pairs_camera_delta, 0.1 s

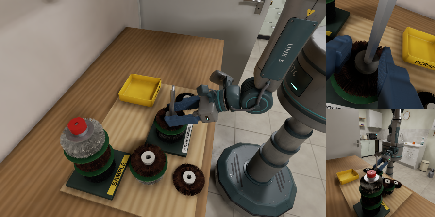R 29 0 614, -86 14 50, 25 -73 64, 43. Camera 1443, 1 -67 -74

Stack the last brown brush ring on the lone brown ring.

position x=-2 y=+1 z=+1 rotation rx=+0.0 ry=-0.1 rz=+0.0
